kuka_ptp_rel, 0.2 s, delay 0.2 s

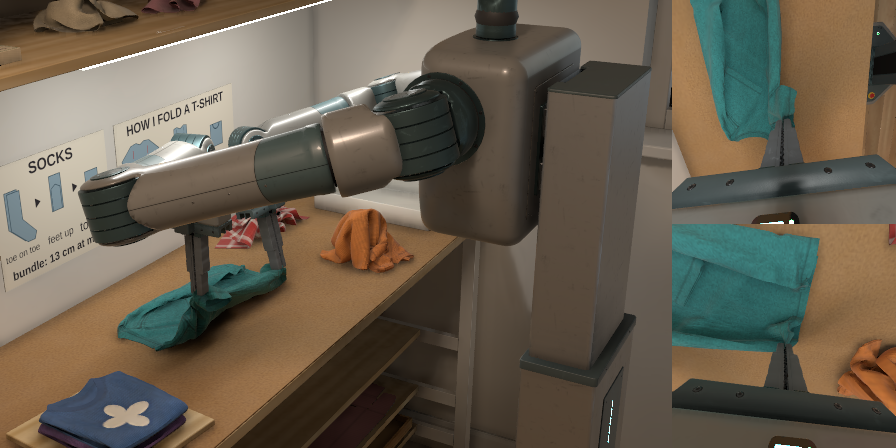R joints 68 29 -87 90 -98 89 64, 566 -143 59, -23 0 -97, -5 -100 2, 3. L joints 74 31 -89 105 -105 87 -13, 564 122 114, 0 0 -100, -100 -5 0, 2. Torso joints 795. Base. Camera -471 1395 892, 47 -80 -37, -87 -50 -1

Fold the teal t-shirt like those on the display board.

R: PTP_REL {A1 0.19, A2 -2.17, A3 0.11, A4 -6.02, A5 1.78, A6 1.39, A7 -3.75}
R: GRIP(0.0)
L: PTP_REL {A1 0.07, A2 -1.97, A3 0.03, A4 -6.55, A5 1.58, A6 -0.49, A7 -7.93}
L: GRIP(0.0)
